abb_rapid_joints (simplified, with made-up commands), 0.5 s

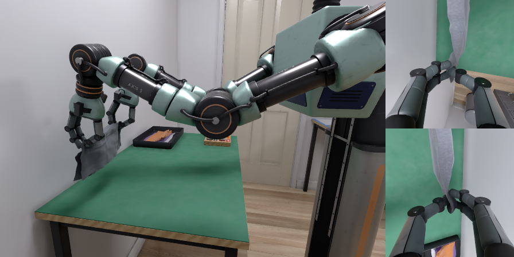R joints 53 -16 66 -6 -100 13, 698 -74 197, 31 12 -94, 95 -9 30, 0, tips 0 -6 142, 12 7 145, -12 8 145. L joints 56 -9 61 4 -99 1, 715 122 197, 28 -19 -94, -95 9 -30, 0, tips 0 6 143, 12 -5 145, -12 -6 145. Torso joints 668. Base. Camera 389 667 386, 4 -97 -24, -100 -5 2
T_ROB_R: MoveAbsJ [52.7,-15.9,65.6,-6.0,-99.7,13.0], v10, fine, tool0;
T_ROB_R: g_MoveTo 0.0;
T_ROB_R: Set_thumb [0.0,-5.9,142.1];
T_ROB_R: Set_index [11.5,6.5,144.5];
T_ROB_R: Set_middle [-11.5,8.2,144.6];
T_ROB_L: MoveAbsJ [55.9,-8.7,60.8,3.9,-98.9,0.9], v10, fine, tool0;
T_ROB_L: g_MoveTo 0.0;
T_ROB_L: Set_thumb [0.0,5.9,142.7];
T_ROB_L: Set_index [11.5,-5.3,144.8];
T_ROB_L: Set_middle [-11.5,-6.1,144.8];
Set_torso [668.5];
Set_base [0.0,0.0,0.0];

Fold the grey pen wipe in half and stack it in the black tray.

T_ROB_R: MoveAbsJ [52.6,-15.8,65.9,-5.9,-99.9,13.0], v300, fine, tool0;
T_ROB_R: Set_thumb [0.0,11.0,132.2];
T_ROB_R: Set_index [11.5,-7.4,137.9];
T_ROB_R: Set_middle [-11.5,-5.7,138.4];
T_ROB_L: MoveAbsJ [55.9,-8.9,60.9,3.7,-98.9,1.0], v300, fine, tool0;
T_ROB_L: Set_thumb [0.0,-11.4,133.2];
T_ROB_L: Set_index [11.5,10.6,136.8];
T_ROB_L: Set_middle [-11.5,8.8,137.6];
Set_base [-15.6,-85.5,-1.3];
